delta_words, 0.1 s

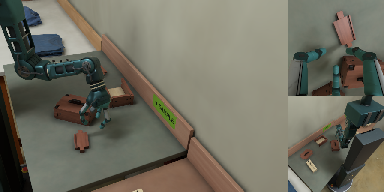R -149 791 950, -15 99 -3, -77 -10 62, 62, tips 0 -39 152, 34 20 153, -34 20 153. Base. Camera 860, 4 56 82, 100 -7 0

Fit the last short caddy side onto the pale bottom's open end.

R left 22 down 16 near 42 tipnear 2 cw 6 tipleft 2 open 1t500500500i500500500m500500500 B500500500
